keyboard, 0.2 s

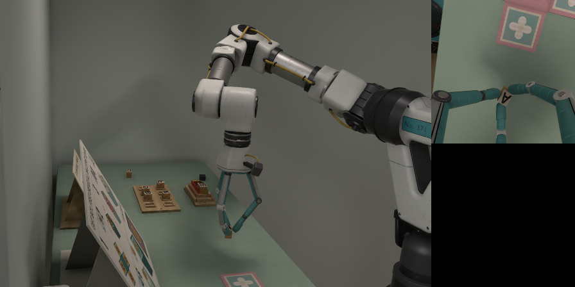R 71 458 958, 1 100 0, -100 1 -2, 16, tips 0 -11 197, 16 6 198, -15 5 198. Base. Camera 1331, 2 26 97, 100 -8 0

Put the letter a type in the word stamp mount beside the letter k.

> a7 r9 w32 i1 e22 l1 x15
